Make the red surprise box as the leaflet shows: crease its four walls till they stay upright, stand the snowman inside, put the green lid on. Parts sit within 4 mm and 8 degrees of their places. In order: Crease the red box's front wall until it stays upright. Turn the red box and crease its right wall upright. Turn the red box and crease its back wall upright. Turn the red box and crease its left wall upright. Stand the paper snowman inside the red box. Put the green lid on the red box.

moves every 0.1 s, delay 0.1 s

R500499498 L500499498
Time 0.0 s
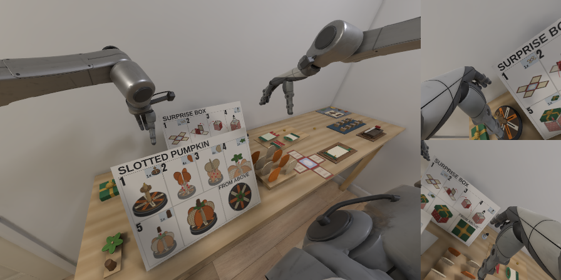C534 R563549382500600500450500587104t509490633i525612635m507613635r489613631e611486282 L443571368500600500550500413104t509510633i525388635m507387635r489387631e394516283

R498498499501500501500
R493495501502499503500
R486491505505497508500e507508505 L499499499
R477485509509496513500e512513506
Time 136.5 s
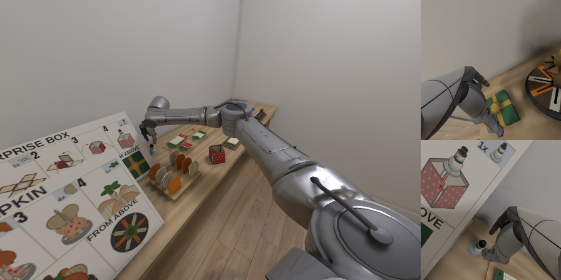C534 R419606407500600500415500552022t514524634i516578635m507547580r489543572e523551359 L317613256500600500590500456068t509506634i516392635m506453580r489456571e362523169

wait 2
L501498500
R502499500
L502498500
R502499500 L502498500
hold
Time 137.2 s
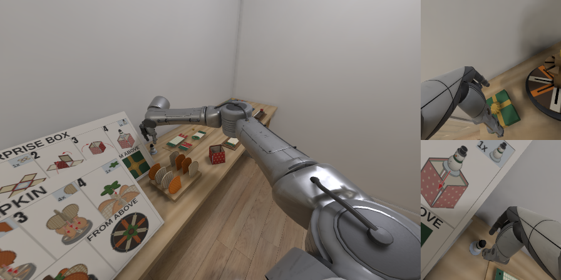C534 R419606408500600500415500552022t514524634i516578635m507547580r489543572e523552359 L317612256500600500590500456068t509506634i516392635m506453580r489456571e362523169

hold
R501502499500497500500t500501500i500499500
R501505499500494500500t501504500i500495500
R501509499
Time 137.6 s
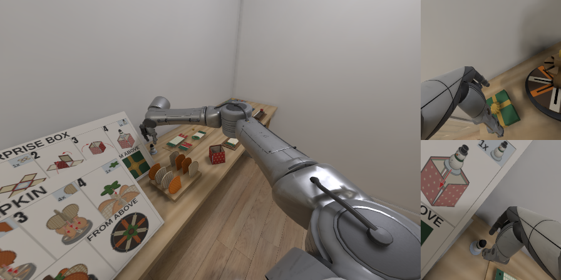C534 R419607408500600500413500550022t514524634i516577635m507547580r489543572e523552359 L317612256500600500590500456068t509506634i516392635m506453580r489456571e362523169

R501511499t501504500i500495500
R502510499t501503500i500495500
R502508499t501503500i500495500
Rt501503500i500495500
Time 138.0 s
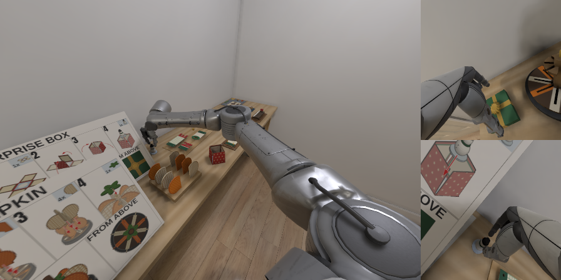C534 R419612408500600500412500548014t515529634i517571635m507547580r489543572e523554359 L317612256500600500590500456068t509506634i516392635m506453580r489456571e362523169

Rt500503500i500495500
Rt500503500i500495500
Rt500503500i500495500
Rt501503500i501495500
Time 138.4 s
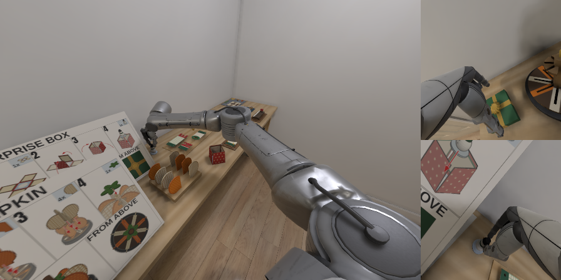C534 R419612408500600500412500548008t516532634i517565636m507547580r489543572e523555359 L317612256500600500590500456068t509506634i516392635m506453580r489456571e362523169

Rt501503500i501495500
Rt500504500i500498500
Rt500503499i500496498m500500499r500500499
R501498499t500506498i501492497m500500497r500500497
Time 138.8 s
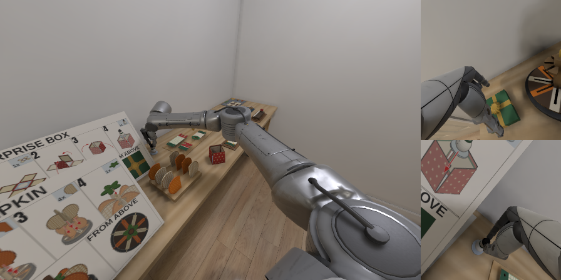C534 R419612408500600500412500548004t516534634i517562636m507547580r489543572e523555359 L317612256500600500590500456068t509506634i516392635m506453580r489456571e362523169

R502486499t500506498m500500496
R505471499500501500500t500507498r500500497
R512457498500506500500t501506499i501495499m500500497r500500497
R521451496500510500500t500504499i500497499m500500497r500500497e520471503
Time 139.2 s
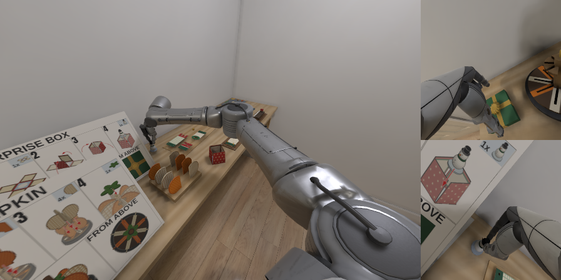C534 R421605407500600500413500549003t516535634i517560635m507547576r489544568e524552359 L317612256500600500590500456068t509506634i516392635m506453580r489456571e362523169

R528449495500513500500t500504499m500500497r500501497e524469503
R533453494499516500500t500504499e529471501
R541467493499521500500t500505499i500496499
R547482492499524500500i501495499m500500499
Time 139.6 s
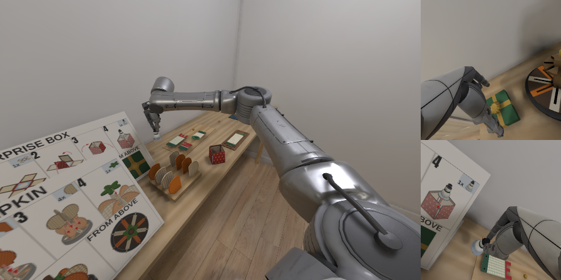C534 R432584405499600500425499566003t516535634i517561635m507547573r489544565e535540361 L317612256500600500590500456068t509506634i516392635m506453580r489456571e362523169

R551493492499526500500t500506498i501494498m500500498r500501499
R552498492499526499500t500507498i501493498r500501498
R552501491499526499500t501507498m500501498
R552501491499527499500t501508498r500500498e528494496
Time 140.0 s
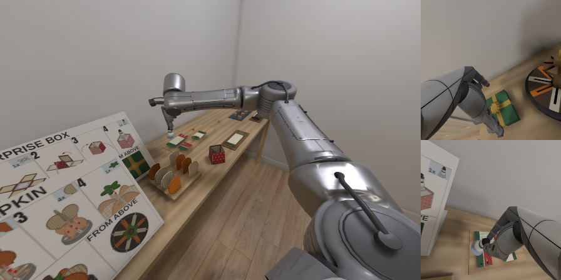C534 R453581402499600500455499589003t516535634i517560635m507548572r489545564e552535360 L317612256500600500590500456068t509506634i516392635m506453580r489456571e361523169

R553501491499527499500t501507498m500500498e526493495
R552500491499526499500e525493494
R552501491499526499500e523495494
R552501492499527499500e523494493
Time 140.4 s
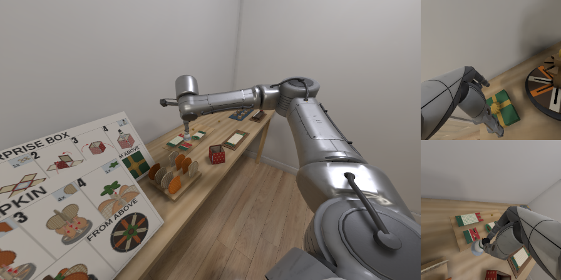C534 R475582398499600500492500600003t516535634i517560636m507548570r489545562e566532358 L317612256500600500590500456068t509506634i516392635m506453580r489456571e361523169

R553502492499527498500
R552505491499526498500
R549513491499525499500
R545521493499523499500
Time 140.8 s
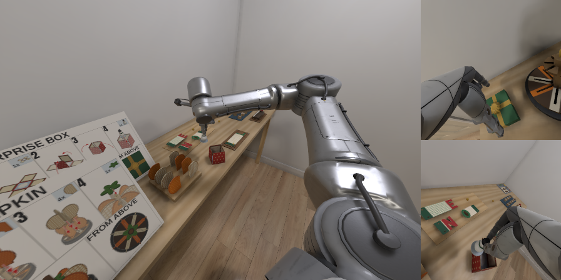C534 R496583395499600501530500595003t516535634i517560636m507548570r489545562e577530354 L317612256500600500590500456068t509506634i516392635m506453580r489456571e361523169

R534520495499517499500
R522516496499511499500
R511510497500506499500
R505505499500503499500t501505499i501495498
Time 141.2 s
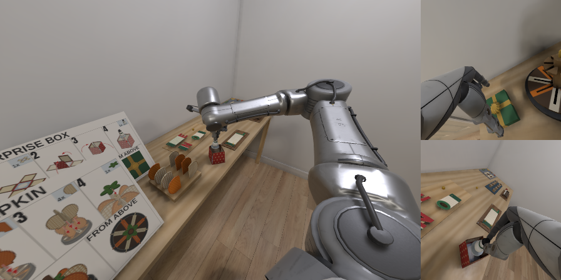C534 R508591393499600500551500586003t516535634i517560636m507548570r489545562e583533352 L317612256500600500590500456068t509506634i516392635m506453580r489456571e361523169

Rt500504500i500496499m500500502r500500501
R502500499t500504499r500500502
Rm500500503
Ri501496499r500499502
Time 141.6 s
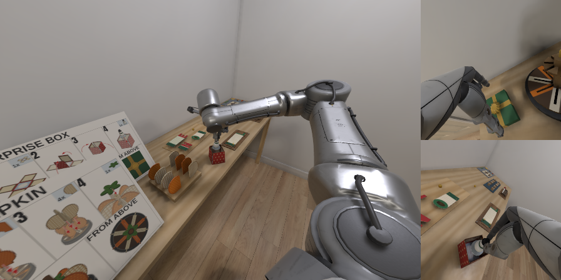C534 R509591392500600500552500585003t516535634i517561636m507548571r489545563e583533352 L317612256500600500590500456068t509506634i516392635m506453580r489456571e361523169

R501501500
R503509501501499500500
R505519501502498500500
R505528501502498500500
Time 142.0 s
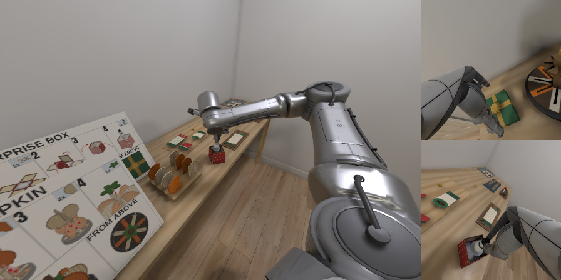C534 R509594393500600501551499586003t516535634i518561636m507548573r489544565e584534352 L317612257500600500590500456068t509506634i516392635m506453580r489456571e361523169

R503532500e499514503
R501531499e498512503
R500526499
R501518499
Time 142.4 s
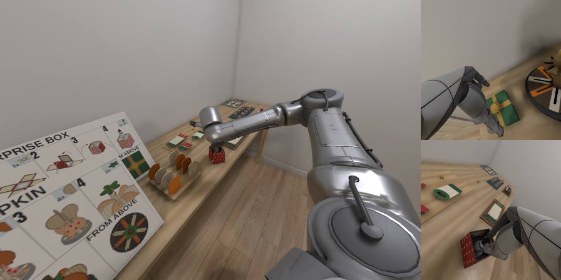C534 R510607393500600502550498587003t516535634i518561636m507548573r489544565e584539353 L317612256500600500590500456068t509506634i516392635m506453580r489456571e361523169

R501511500
hold
R501501500
hold
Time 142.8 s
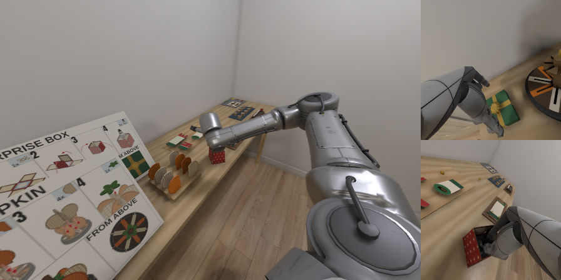C534 R510611393500600502550498587003t516535634i518561636m507548573r489544565e583542354 L317612256500600500590500456068t509506634i516392635m506453580r489456571e361523169

hold
Rt500502499i500498499 L503505498t500498500i500501500
Rt500499500i500499500 L504511496500499500500t501495500i500505500
Ri500501500 L503517497t501492500i500508500
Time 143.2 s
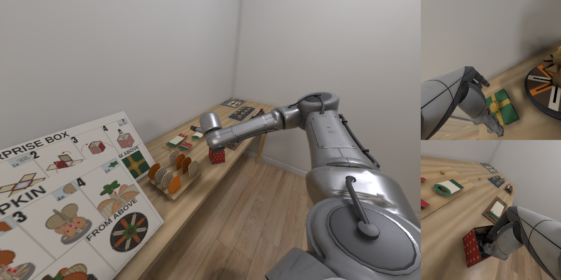C534 R510611393500600502550498587004t516534634i518561636m507548573r489544565e583542354 L317614256500600500590500457066t509505634i516393636m506453580r489456571e361523169

Ri500501500 L502519499t502491500i500509500
Rt500499500i500502500 L501517499t502491499i500510498e494503510
Ri500502500 L501511499t502491496i500510495
Rt499496500i499504500 L501505499t501494497i500504498
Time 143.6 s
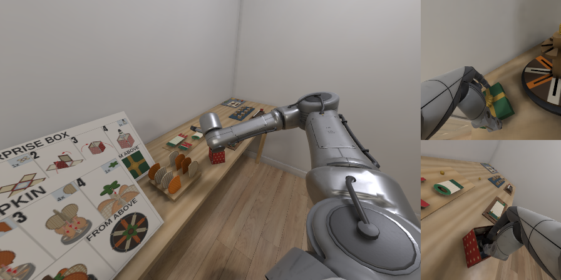C534 R510611393500600502550498587006t516533634i518562636m507548573r489544565e584542353 L317622255500600500590499457052t511496634i516403635m506453580r489456571e359524172

R501497499t499497500i499506500m500500502r500500502 Lt499497501i500503502m500500499r500500499
R501486499t500498500m500499504r500499504 L501499500t499496503i501509504m500500496r500500497
R500473499t500501500m500499505r500499505 Lt499496502
R495464497501499500500t500502500 Lt501488500i501514498m500500497r500500497
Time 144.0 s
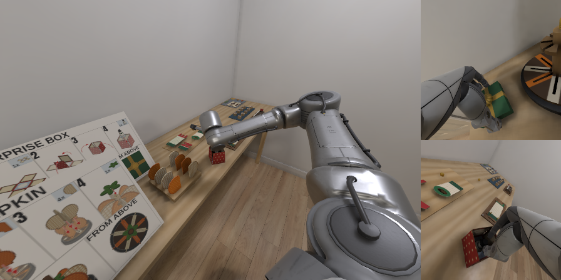C534 R510608393500600502550498587011t515530634i517568636m507547576r489544568e584541353 L317622256500600500590500457051t511495634i516403635m506453578r489456569e359525173

R488461495501498500500m499500502r500500503 Lt501487499m500500497r500500497
R473465490502496499500m499500502 Lt500486499m500500497r500500497
R460470485503493497500t500501500e464488511 Lt500487500i500511499m500500497r500500497
R451472483504492497500e455478510 Lt500487500m500500497r500499497
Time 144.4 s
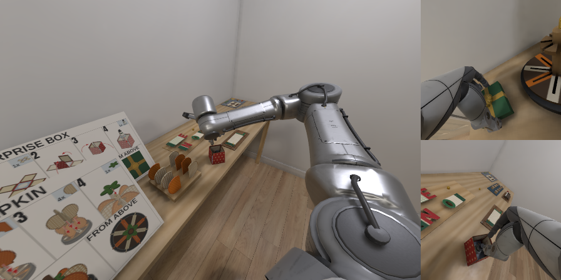C534 R501593390501600505546495589010t516532634i517568636m507547579r489543571e580536354 L317622256500600500590500457050t511495633i517405633m506453574r489456566e359525173

R450471482504492498500e452467505 Lt500488500m500500497r500499497
R453465482504492498500e454459499 Lt501487500m500500497r500499497
R457459484504493498500e458457494 L501499499t500487500m501500497
R460456485504494499500e461456489 Lt500487500m500499498r500499498
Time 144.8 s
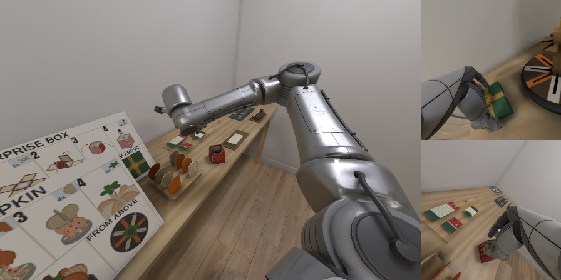C534 R481579383504599511535488593009t516533634i517569636m506547580r489543571e561523356 L318623256501600500590500457050t511495633i516405633m507453570r489455562e359525173

R464458486503494499500e466463487 Lt500488500m500499498
R472466489502495499500e474476490 Lt500488500m500499499r500498499
R481477493502496500500 Lt500488500
R491488497 Lt500488500
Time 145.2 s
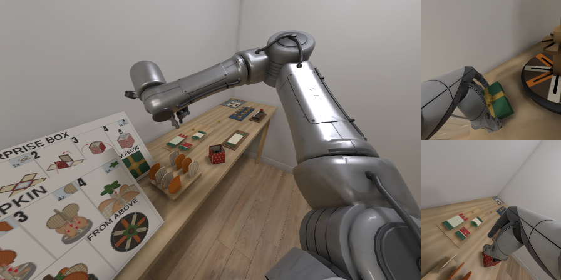C534 R467563378505599516527483595009t516533634i517569636m506547580r489543571e547507352 L318622256501600500590499457051t511495633i516405633m507452568r489454560e359525173

Lt500488500
R502500499500500500500 Lt500488500
Lt500488500
Lt500488500
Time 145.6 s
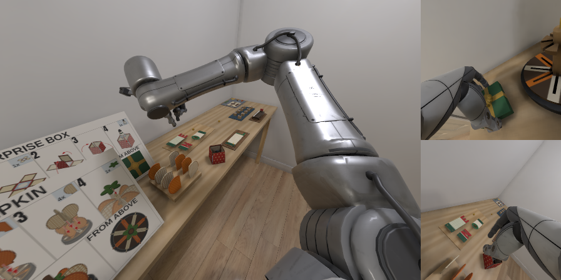C534 R465562378505598517526483595009t516533634i517569636m506547580r489543571e545506351 L318622256501600500590499457051t511495633i516405633m507452568r489453560e359525173

Lt500488500
R501499500 Lt500488500
L501500500t499488500
Lt499488500i501512500
Lt499488500
Lt499488500
Lt499488500
L501492499t499488500
L501478499t499488500
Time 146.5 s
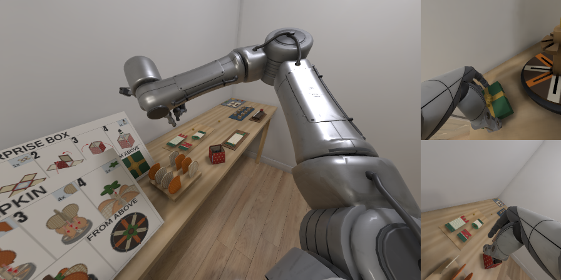C534 R465562378505598517526483595009t516533634i517569636m506547580r489543571e545506351 L318623256501600500590499457051t511495633i516405633m507452568r489453560e359525173

L503463501501500501500t499488500
L506451503t499488500
L509444505500500501500t499488500
L511438507500500501500t499488500
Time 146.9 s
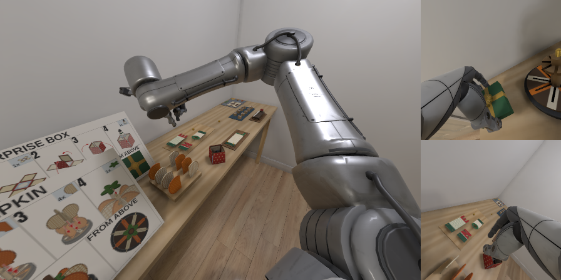C534 R465562378505598517526483595009t516533634i517569636m506547580r489543571e546506351 L319609256500600501590501457051t511495633i516405633m507452568r489453560e362524166

L513436509500500501500t499488500
L514435509500500501500t499488500
L519441513501500502500t499488500
L528451519501500503500t499488500
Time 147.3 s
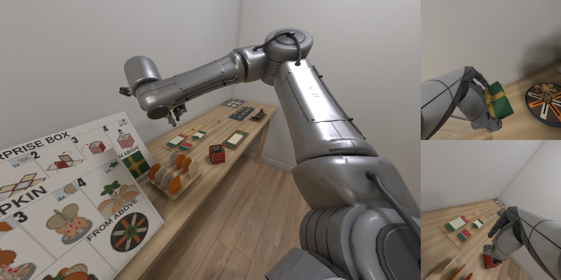C534 R465562378505598517526483595009t516533634i517569636m506547580r489543571e545506351 L323583259498600501590502457051t511495633i516405633m507452568r489453560e365524162

L539466526501500503500t499488500
L547483533502500504500t499488500
L552492537502500505500t499488500
L555492537502501505500t499488500e491476546
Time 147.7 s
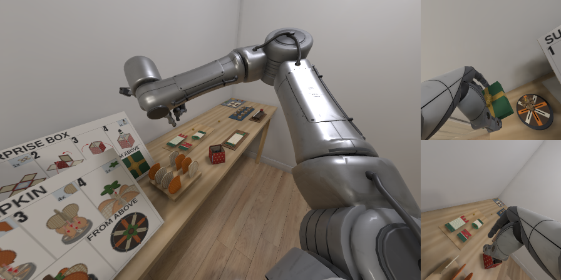C534 R465562378505598517526483595009t516533634i517569636m506547580r489543571e545506351 L338568270493600504590508458051t511495633i516405633m507452568r489453560e363519169

L554485536502501505500t499488500e494473549
L551475534502500505500t499488500e498471551
L549470533502500504500t499488500e503471554
L548467533502500504500t499488500e508469554
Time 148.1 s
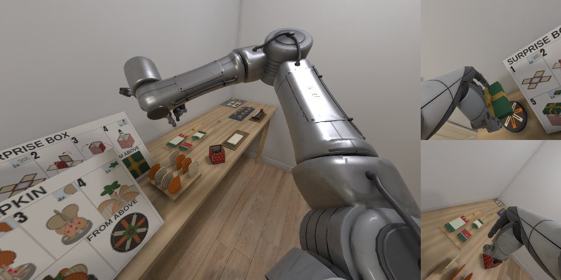C534 R465562378505598517526483595009t516533634i517569636m506547580r489543571e545506351 L360562285485599507589517458051t511495633i516405633m507452568r489453560e360509189

L547465532502500504500t499488500e513469552
L544462530502500504500t499488500e517470548
L537465524502500503500t499488500
L527472517501500502500t499488500
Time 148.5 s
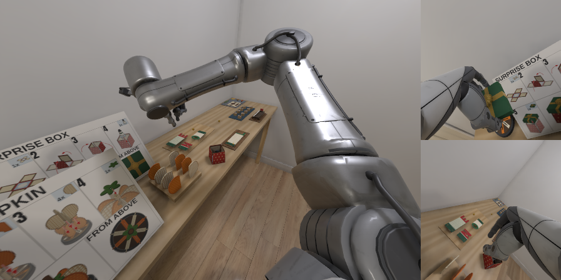C534 R465562378505598517526483595009t516533634i517569636m506547580r489543571e545506351 L379547299479597510588523459051t511495633i516405633m507452568r489453560e366495210

L516482509t499488500
L506492503500501501500t499488500
Lt499488500
L500500499t499488500
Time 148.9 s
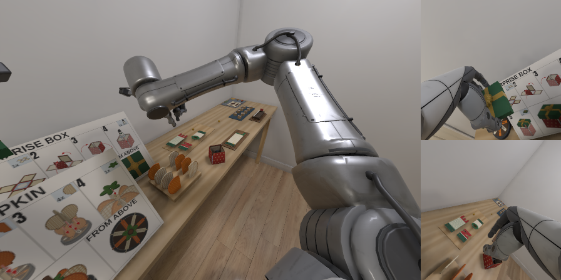C534 R465562378505598517526483595009t516533634i517569636m506547580r489543571e545506351 L386539304477597511587526459051t511495633i516405633m507452568r489453560e370490217

Lt499488500
Lt499488500
Lt499488500 B500499500
Lt499488500 B503493500
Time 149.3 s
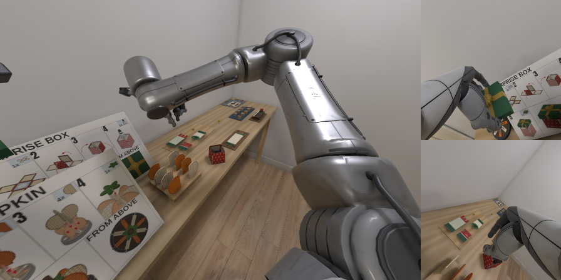C534 R465562378505598517526483595009t516533634i517569636m506547580r489543571e545506351 L386539304477597511587526458051t511495633i516405633m507452568r489453560e370490217

Lt499488500 B508483500
Lt500488500 B514470501
Lt500488500 B520459501
Lt500488500 B524451501
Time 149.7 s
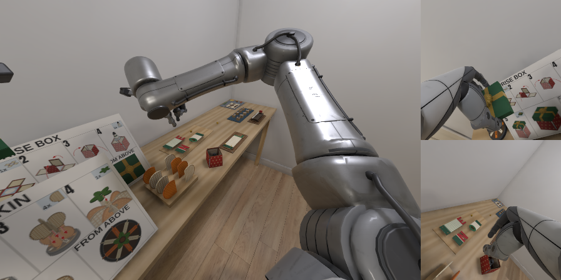C534 R465562378505598517526482595009t516533634i517569636m506547580r489543571e545506350 L387540305477597511587526458051t511495633i516405633m507452568r489453560e369490217

Lt500488500 B526446501
Lt500488500 B527443501
Lt500488500 B527444501
Lt500488500 B525448501
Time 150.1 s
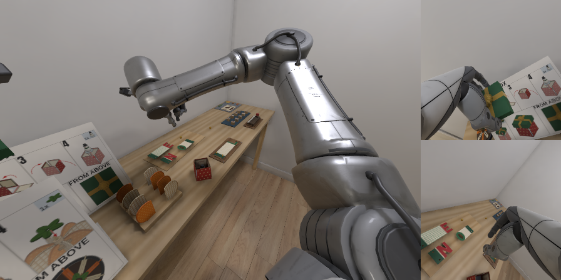C534 R465562378505598517526483595009t516533634i517569636m506547580r489543571e543506348 L386540304477597511587526458051t511495633i516405633m507452568r489453560e368490215

Lt500488500 B521455501
Lt500488500 B517463500
Lt500488500 B512475500
Lt500488500 B506488500
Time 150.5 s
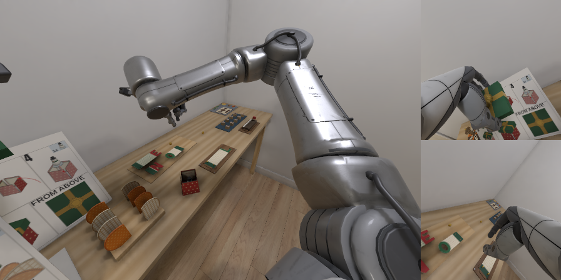C534 R465562377504599516526483595009t516533634i517569636m506547580r489543571e544506348 L386539304476597511587526458051t511495633i516405633m507452568r489453560e368490215

Lt500488500
Lt500488500
Lt500488500
Lt500488500
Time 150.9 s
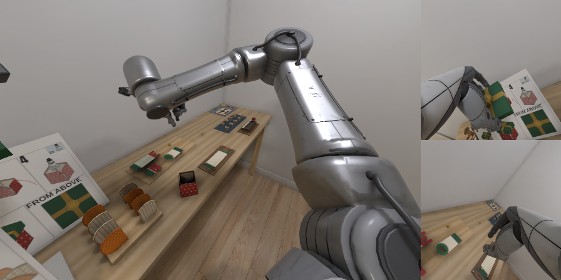C534 R465561378505598517526482595009t516533634i517569636m506547580r489543571e545506351 L386539304477597511587526458051t511495633i516405633m507452568r489453560e370490218

Lt500488500
Lt500488500
Lt500488500
Lt500488500
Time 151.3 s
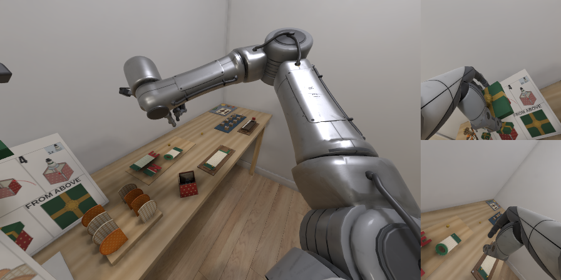C534 R465562378505599517526483595009t516533634i517569636m506547580r489543571e545506350 L386539304477597511587526458051t511495633i516405633m507452568r489453560e370490217

Lt500488500
Lt500488500
R509504504 L508504503500502500500t500488500
R521509510 L519511507499505499500t500488500
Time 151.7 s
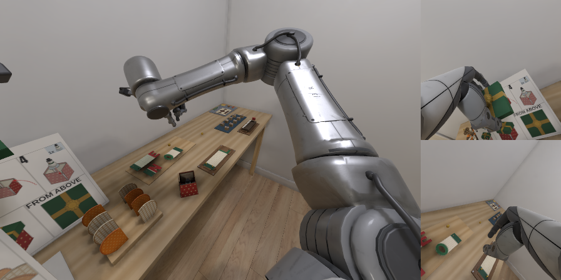C534 R465562378505598517526483595009t516533634i517569636m506547580r489543571e545506351 L386540304477597511587526458051t511495633i516405633m507452568r489453560e370490217

R536516519 L532520514498508498500t500488500
R547522525 L542526519498510497500t500488500
R553526528e548517500 L548530521498512497500t500488500
R554526529e549516496 L548531521498512496500t500488500
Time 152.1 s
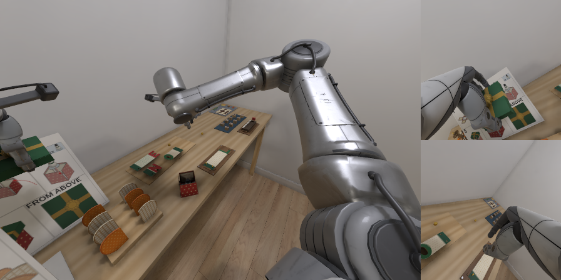C534 R481570386505599517526483595009t516533634i517569636m506547580r489543571e558511352 L400549311481598511582522447051t511495633i516405633m507452568r489453560e372490227

R554525528e547518494 L548531520498512496500t500488500
R553525527e544519492 L547532520498512496500t500488500
R552524527e541518490 L547532521498513497500t500488500
R550524527e538515488 L547532521498513497500t500488500
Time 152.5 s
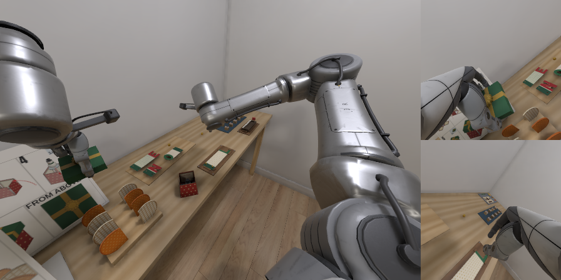C534 R503581399505599516526483595009t516533634i517569636m506547580r489543571e579518349 L421563320487599510572516432051t511495633i516405633m507452568r489453560e378492246

R542520522 L547531521497513496500t500488500
R530513515 L547531521497512496500t500488500e523515541
R516507507 L546531521498512497500t500488500
R506501502 L546531521498513497500t500488500
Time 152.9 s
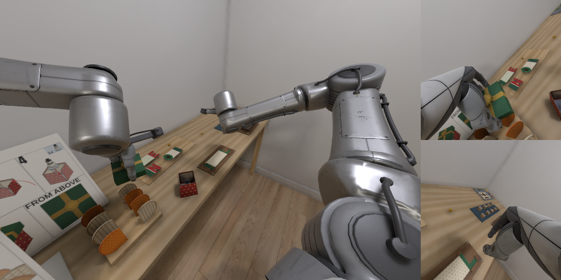C534 R519589408505599516526483595009t516533634i517569636m506547580r489543571e592523344 L442577329493599507559510420051t511495633i516405633m507452568r489453560e387497264

L547531521497513497500t500488500
R499498499 L546531521497512497500t500488500
L546530521498512497500t500488500
L545529521498512498500t500488500
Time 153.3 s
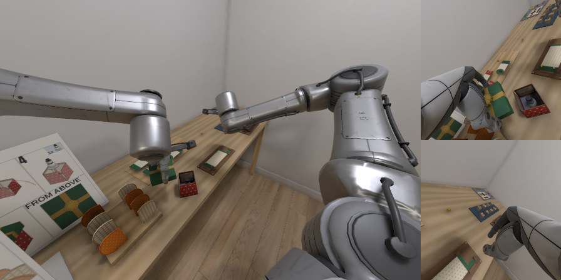C534 R520589408505599517526483595009t516533634i517569636m506547580r489543571e593523343 L462591338497600503544504410051t511495633i516405633m507452568r489453560e399506280

L537524517498510498500t500488500
L525516512499507498500t500488500
L513508506500504499500t500488500
L505503503501502499500t500488500
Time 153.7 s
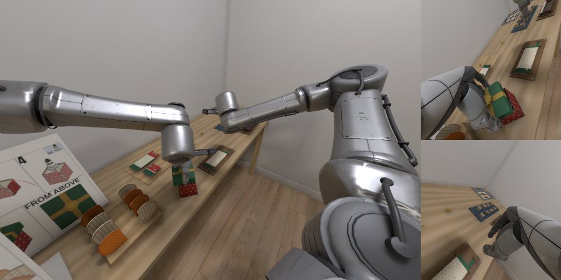C534 R520589408505599517526483595009t516533634i517569636m506547580r489543571e593523343 L476600344499600499532499405051t511495633i516405633m507452568r489453560e409515290

Lt500488500
L500499499t500488500
L500499499t500488500
Lt500488500
Lt500488500
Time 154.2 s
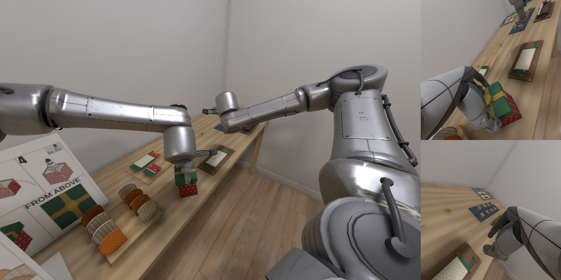C534 R520589408505599517526483595009t516533634i517569636m506547580r489543571e593523343 L477601345500600500531500405051t511495633i516405633m507452568r489453560e410516291

Lt500488500
R499499498 L499499498t500488500
R498498498 L498499498t500488500
R498498498 L498499498t500488500
Lt500488500
Lt500488500
